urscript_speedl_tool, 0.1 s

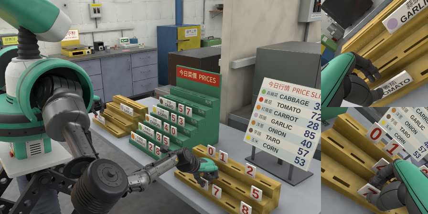R 146 608 833, 17 98 13, 76 -21 61, 4, tips 15 35 125, 24 54 126, 6 54 126, -10 41 66, -22 39 59. L -386 580 1496, 15 98 13, -77 20 -61, 18, tips 15 -31 125, 24 -63 126, 6 -63 125, -10 -40 66, -22 -39 60. Base. Camera 662, -1 35 94, 100 3 0

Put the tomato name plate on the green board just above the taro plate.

speedl(in_tool([-0.007, 0.000, -0.012, 0.00, 0.00, 0.00]), a=5) # right
rq_move(255) # right
set_thumb([0.002, 0.043, -0.012]) # right
set_index([-0.003, -0.014, -0.005]) # right
set_middle([0.000, -0.015, -0.003]) # right
set_ring([0.001, 0.003, -0.023]) # right
set_little([0.002, -0.001, -0.022]) # right
speedl(in_tool([0.000, 0.000, 0.000, 0.00, 0.00, 0.00]), a=5) # left
rq_move(208) # left
set_thumb([0.000, 0.000, 0.000]) # left
set_index([0.000, 0.000, 0.000]) # left
set_middle([0.000, 0.000, 0.000]) # left
set_ring([0.000, 0.000, 0.000]) # left
set_little([0.000, 0.000, 0.000]) # left
set_base([0.000, 0.000, 0.00])
